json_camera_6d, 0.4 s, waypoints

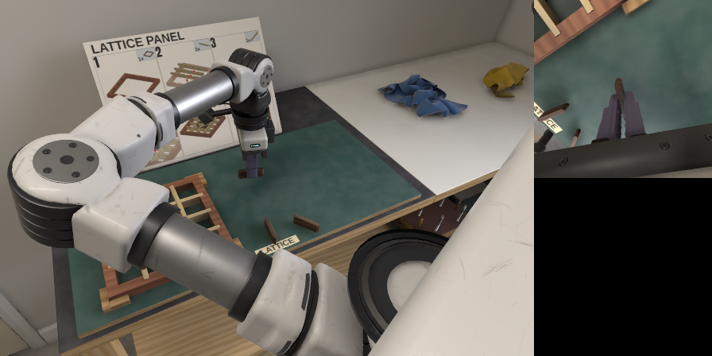R -33 -17 757, -2 74 67, -18 -66 73, 7. Camera 567, 2 -74 -67
{"arm": {"position": [-0.033, -0.017, 0.757], "rotation": [-0.984, 0.107, -0.144, -0.178, -0.663, 0.727], "gripper": 0.007}}

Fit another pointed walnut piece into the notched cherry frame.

{"arm": {"position": [-0.154, 0.052, 0.680], "rotation": [-0.989, -0.112, 0.097, 0.147, -0.659, 0.738], "gripper": 0.000}}
